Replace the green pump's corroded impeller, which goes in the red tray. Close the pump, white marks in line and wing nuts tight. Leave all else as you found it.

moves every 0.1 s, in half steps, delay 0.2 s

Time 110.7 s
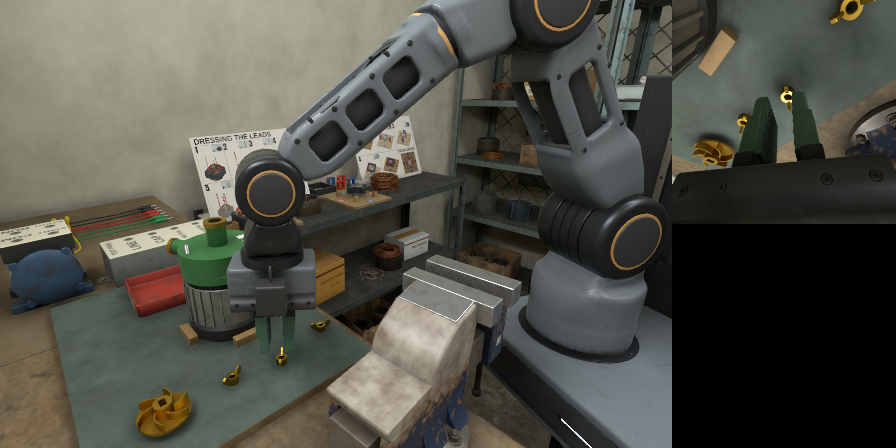C520 R479575347495600500599505512017e550482363

R468394524520428559500
R459398539536422536500
R453406555552422513500
R445424565560434503500
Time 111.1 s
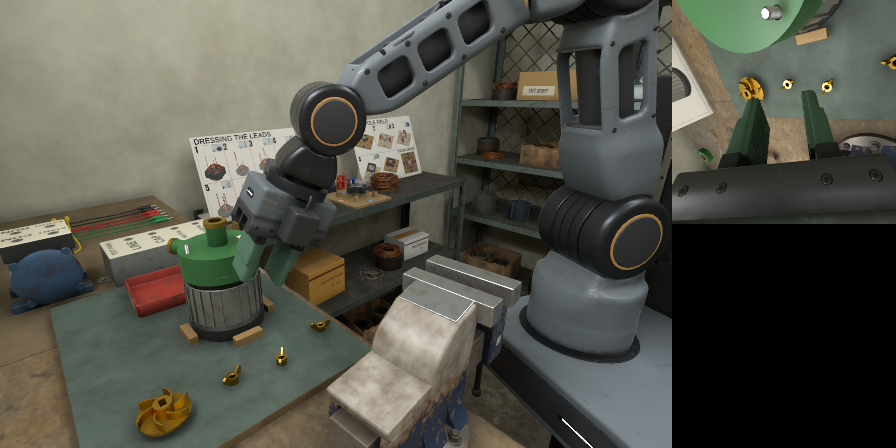C520 R473552351454588495570540560037e570474368

R443444569559448499500
R454468557544464497500
R466486539525478498500
R482496519
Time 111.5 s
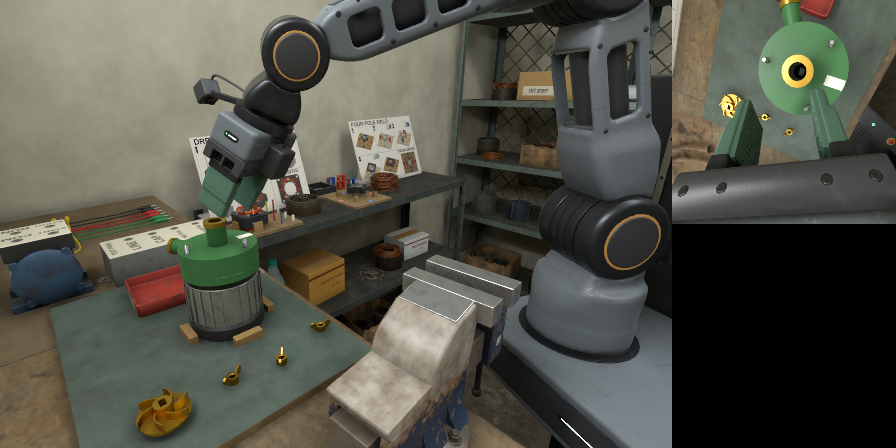C520 R462536366451587510532507594046e569474370

R493502504503498501500
hold
hold
R488518501
